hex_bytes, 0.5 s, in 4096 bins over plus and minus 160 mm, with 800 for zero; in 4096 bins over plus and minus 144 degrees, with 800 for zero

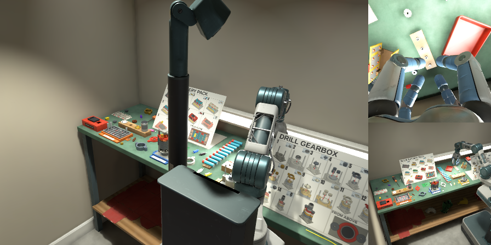R 444 714 1270, 0 100 0, 28 0 96, 33, tips 0 -24 158, 31 0 158, 0 28 158, -29 0 158. Base. Camera 791, 1 41 91, 100 -1 0

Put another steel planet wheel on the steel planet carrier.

7708007F4800800800DD58008237F27D48008068007DD7FA8288007FA800800800
